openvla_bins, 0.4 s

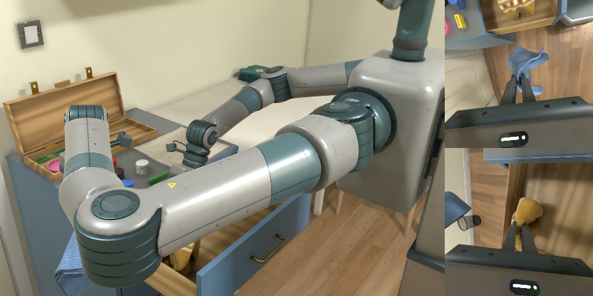R -127 209 1238, -28 95 11, 56 6 83, 13. L -292 167 968, -15 82 55, 77 45 -46, 13. Base. Camera 1548, 1 -89 -46

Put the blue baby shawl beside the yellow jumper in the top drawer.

138 138 148 121 125 134 14 128 128 128 128 128 128 16 128 128 128
